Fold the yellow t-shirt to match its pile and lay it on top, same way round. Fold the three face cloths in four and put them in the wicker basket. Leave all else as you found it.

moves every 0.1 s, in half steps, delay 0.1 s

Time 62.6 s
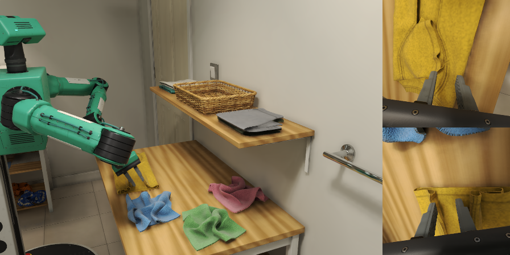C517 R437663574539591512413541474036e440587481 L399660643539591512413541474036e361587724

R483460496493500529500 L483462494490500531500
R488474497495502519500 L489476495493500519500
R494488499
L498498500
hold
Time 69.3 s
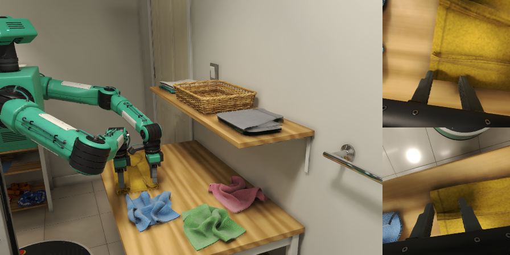C517 R420664570500600500471500596042e421592478 L454664581500600500471500596042e395586650

hold
R498498501
hold
R498500501 L498500501
R498506500 L498504500
R498512500 L497510497e499504489
R498518500 L497514497e499506487
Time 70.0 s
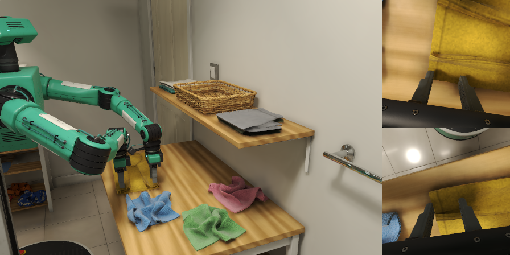C517 R420664570500600500471500596042e421592478 L454664581500600500471500596042e395587650

R498518500 L497516497e500510485
R498518500 L497518497
R498518500 L497516497
R498516500 L499512498
R498510500 L498508500
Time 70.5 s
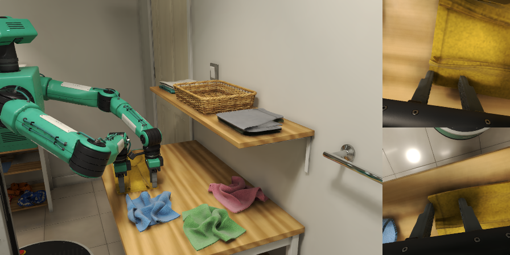C517 R420670570500600500471500596042e421595479 L454669580500600500471500596042e394589647

hold
hold
R498504501498500500494 L498506501500500500494
R497504505498500500490 L497504505500500500490
R496504507 L496504507
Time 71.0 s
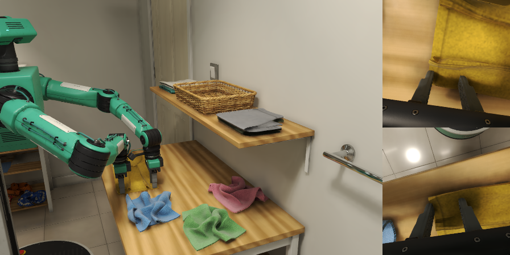C517 R420670570500600500471500596036e421595479 L454669580500600500471500596037e394589647

R496504507500500500493 L496504509500500500493
R496504507 L496504509
R496504507500500500494 L496506509500500500494
R496504509 L496504509
R496504509500500502494 L495504511500500500494
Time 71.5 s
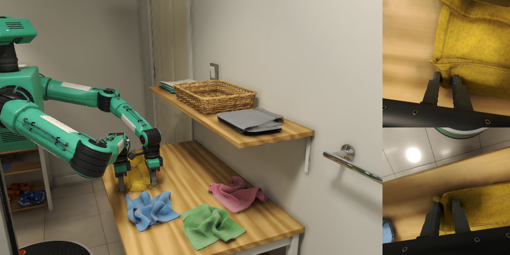C517 R420670571501600500471500596020e422596480 L453669581500600500471500596020e394589649

R496504507 L495506511
R496504507500500500494 L496504509502500500494
R494504507 L495504511
R494506507500500500496 L497506512502500500497
hold
